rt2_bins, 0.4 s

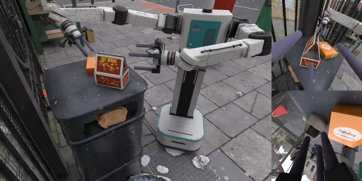R 591 -641 1241, 21 69 -70, -21 -66 -72, 38. L 632 -358 1275, -3 -100 -7, -87 -1 49, 112. Camera 1343 -165 1623, -77 -20 -60, -26 97 0

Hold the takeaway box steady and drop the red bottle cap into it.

0 128 128 128 128 128 128 172 129 148 133 128 128 128 8
